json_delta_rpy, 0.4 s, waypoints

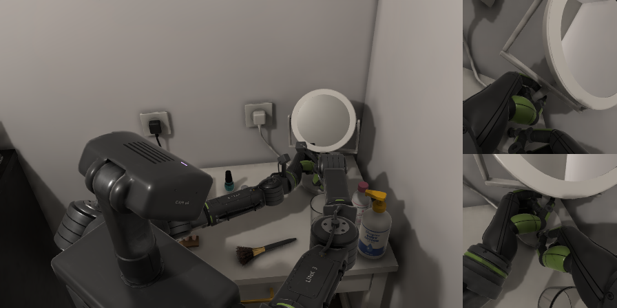R 662 85 802, -19 34 -92, 98 6 -18, 0, tips 33 78 94, 28 106 124, 5 40 64, -10 37 58, -22 37 55. L 757 105 851, 76 -63 -14, -64 -77 0, 0, tips 22 -53 115, 25 -63 123, 5 -37 83, -10 -40 66, -21 -39 60. Camera -197 -438 1774, 55 55 -63, 66 -75 -7

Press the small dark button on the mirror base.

{"right": {"position": {"x": -1.2, "y": 2.3, "z": -9.4}, "rotation": {"roll": 0.0, "pitch": -0.1, "yaw": 0.0}, "thumb": {"thumb_x": -0.1, "thumb_y": -0.1, "thumb_z": 0.3}, "index": {"index_x": 1.1, "index_y": 3.4, "index_z": -2.5}, "middle": {"middle_x": 0.0, "middle_y": 0.0, "middle_z": -0.1}, "ring": {"ring_x": -0.1, "ring_y": 0.0, "ring_z": -0.1}, "little": {"little_x": 0.4, "little_y": -0.7, "little_z": 0.3}}, "left": {"position": {"x": -0.8, "y": 0.2, "z": 1.1}, "rotation": {"roll": -0.1, "pitch": -0.4, "yaw": 0.0}, "thumb": {"thumb_x": 2.3, "thumb_y": -22.3, "thumb_z": -18.5}, "index": {"index_x": -3.2, "index_y": 14.9, "index_z": -5.7}, "middle": {"middle_x": -0.1, "middle_y": -1.5, "middle_z": 4.2}, "ring": {"ring_x": -0.1, "ring_y": -0.1, "ring_z": -0.8}, "little": {"little_x": -0.4, "little_y": 0.0, "little_z": -0.5}}}
